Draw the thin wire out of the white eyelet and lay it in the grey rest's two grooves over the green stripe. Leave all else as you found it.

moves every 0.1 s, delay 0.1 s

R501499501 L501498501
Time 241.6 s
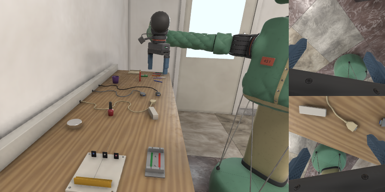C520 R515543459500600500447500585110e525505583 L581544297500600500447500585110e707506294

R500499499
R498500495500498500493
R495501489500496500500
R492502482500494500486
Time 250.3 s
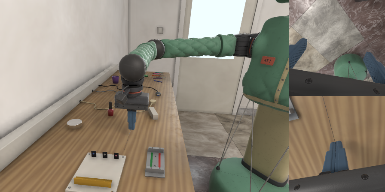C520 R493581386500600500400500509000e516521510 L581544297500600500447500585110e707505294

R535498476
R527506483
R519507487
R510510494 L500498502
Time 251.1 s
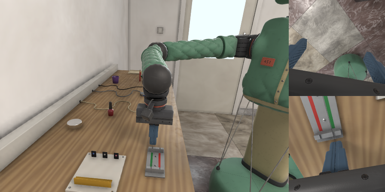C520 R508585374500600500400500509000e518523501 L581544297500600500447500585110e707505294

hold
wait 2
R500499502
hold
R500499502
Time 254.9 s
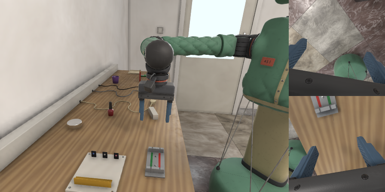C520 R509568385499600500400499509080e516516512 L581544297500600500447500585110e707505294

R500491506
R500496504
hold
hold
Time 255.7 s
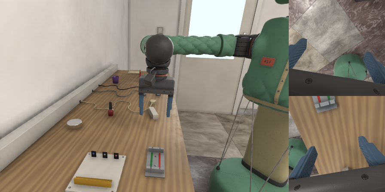C520 R509565387500600500400500509080e516514514 L581544297500600500447500585110e707505294

hold
hold
hold
hold
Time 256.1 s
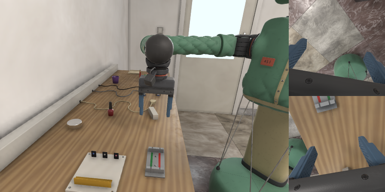C520 R509565387500600500400500509080e516514514 L581544297500600500447500585110e707505294

done
